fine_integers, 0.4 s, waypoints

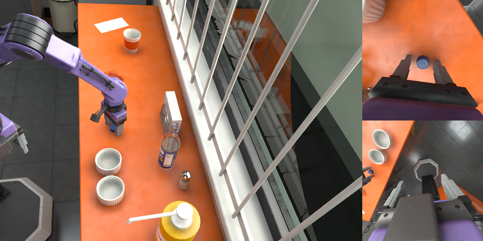R 424 12 1226, 0 0 -100, 0 -100 0, 94. L 396 424 916, 0 0 -100, -97 26 0, 58. Camera 882 -130 1896, -24 59 -77, 83 54 16
42445,1204,122558,31413,2,-6,9400,39644,42436,91585,19069,-24912,19,5800

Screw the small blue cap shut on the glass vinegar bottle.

42372,1126,122589,31418,1,-1,9400,39601,42354,91618,19068,-24910,19,1435
